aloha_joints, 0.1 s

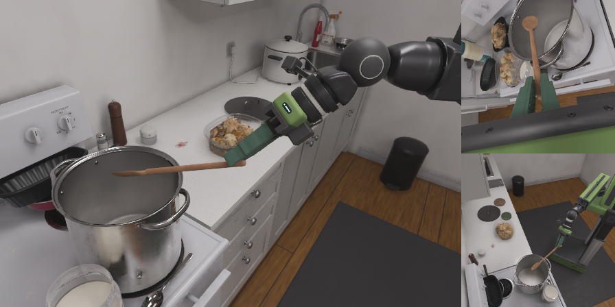R joints -77 37 8 -44 35, 191 727 1281, 7 72 -69, 65 -56 -52, 11. Torso joints 952. Camera -253 837 1602, 80 -19 -57, -18 -98 6
[-1.346, 0.037, 0.138, -0.772, 0.607, 0.10, 0.952]

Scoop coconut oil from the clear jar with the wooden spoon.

[-1.332, 0.043, 0.493, -0.809, 0.358, 0.00, 0.952]
